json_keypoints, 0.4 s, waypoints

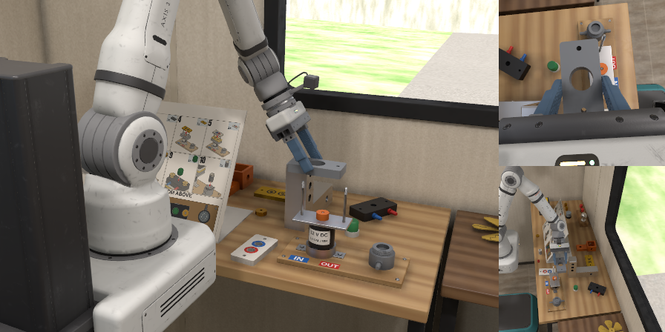R 439 -183 192, 3 -54 -84, -100 -5 0, 55. Base. Camera -619 -543 566, 85 40 -33, 43 -90 1
{"arm": {"points": [435.5, -118.4, 293.4, 476.6, -181.1, 192.4, 401.2, -184.5, 192.1]}, "base": [0.0, 0.0, 0.000]}

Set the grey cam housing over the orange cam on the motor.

{"arm": {"points": [395.4, -148.6, 287.6, 429.9, -212.5, 186.9, 366.2, -214.8, 186.7]}}
